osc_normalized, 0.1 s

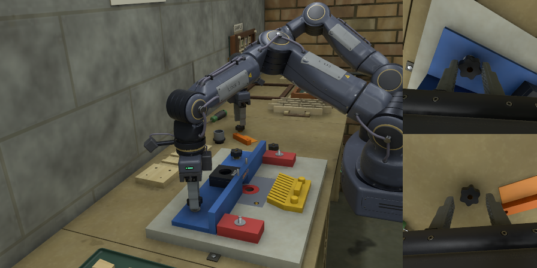R 570 -188 48, 0 0 -100, -63 78 0, 50. L 477 433 68, 0 0 -100, 37 -93 0, 37. Base. Camera 141 1087 503, 40 -85 -35, -91 -40 -6

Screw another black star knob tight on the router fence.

[0.000, 0.000, 0.000, 0.000, 0.000, 0.000, 0.10, 0.000, 0.000, 0.000, 0.000, 0.000, 0.000, 0.64, 0.000, 0.000, 0.000]
